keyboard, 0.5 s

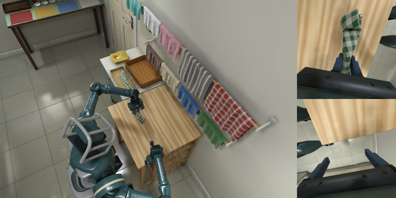R 87 1418 483, -1 100 -1, 88 1 48, 110. L -48 1377 862, 7 99 -12, -88 0 -48, 22. Base. Camera 1510, 3 81 59, 100 -3 0

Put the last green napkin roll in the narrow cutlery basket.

L> x2 B 0 10 0.0
